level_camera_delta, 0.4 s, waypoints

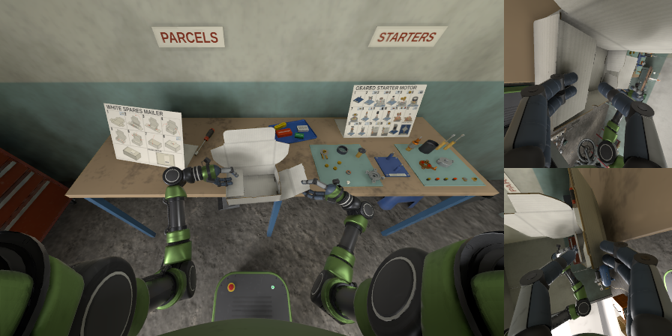R 238 648 391, -85 27 46, 23 96 -13, 37, tips 0 -27 146, 12 26 147, -12 29 147. L -89 631 425, 72 66 24, 65 -75 13, 30, tips 0 24 146, 12 -23 147, -12 -24 148. Base. Head 0 53. Camera 1590, 0 79 61, 100 0 0

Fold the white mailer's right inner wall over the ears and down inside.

R425439530501474501498t500500500i500500500m500496499 L502509500500500498510t500500500i500500500m500480501 B500500500
